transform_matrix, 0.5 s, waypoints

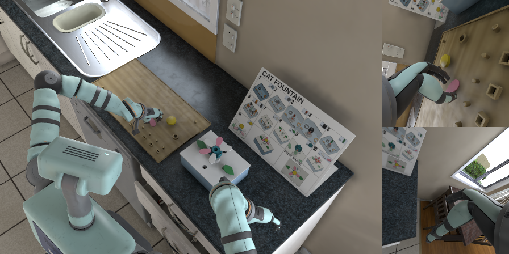R 365 -363 284, 0 0 -100, 64 -77 0, 81, tips 13 -10 103, 18 89 104, 3 90 105. L 553 262 32, 13 29 -95, -91 41 0, 32, tips 13 -17 104, 20 -61 105, 6 -61 105. Base. Camera -49 -487 1269, 44 39 -80, 66 -75 0
right matrix: 0.767 0.642 -0.001 0.365 0.642 -0.767 0.002 -0.363 0.001 -0.002 -1.000 0.284; gripper: 0.081; thumb: 0.013 -0.010 0.103; index: 0.018 0.089 0.104; middle: 0.003 0.090 0.105
left matrix: -0.384 -0.914 0.131 0.553 -0.868 0.406 0.287 0.262 -0.316 -0.003 -0.949 0.032; gripper: 0.032; thumb: 0.013 -0.017 0.104; index: 0.020 -0.061 0.105; middle: 0.006 -0.061 0.105
base: 0.000 0.000 0.000

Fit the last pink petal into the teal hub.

right matrix: 0.767 0.642 0.000 0.365 0.642 -0.767 0.003 -0.362 0.002 -0.002 -1.000 0.284
left matrix: -0.378 -0.917 0.128 0.553 -0.870 0.399 0.288 0.263 -0.316 -0.003 -0.949 0.022; gripper: 0.026; thumb: 0.013 -0.021 0.104; index: 0.020 -0.058 0.105; middle: 0.006 -0.057 0.105
base: 0.000 0.000 0.001
